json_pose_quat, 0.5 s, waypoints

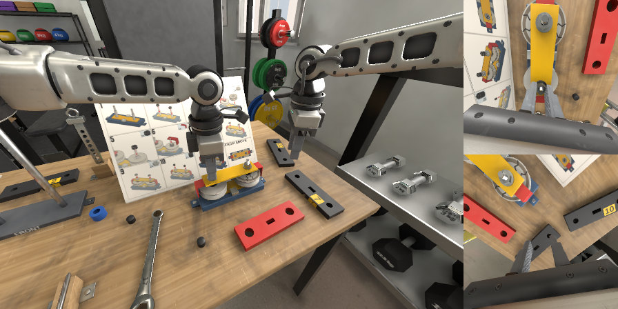R 504 -169 123, 0 0 -100, 99 -16 0, 34. L 447 49 95, 0 0 -100, -97 -25 0, 16. Base. Head 0 36. Camera 127 -1 379, 81 0 -58, -1 -100 0
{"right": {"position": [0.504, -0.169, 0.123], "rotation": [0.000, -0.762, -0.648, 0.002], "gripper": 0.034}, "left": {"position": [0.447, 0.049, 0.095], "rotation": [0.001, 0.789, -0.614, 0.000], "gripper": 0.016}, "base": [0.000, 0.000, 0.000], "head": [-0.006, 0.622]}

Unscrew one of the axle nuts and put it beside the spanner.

{"left": {"position": [0.447, 0.049, 0.094], "rotation": [0.000, 0.997, -0.080, 0.001], "gripper": 0.000}, "head": [-0.004, 0.621]}
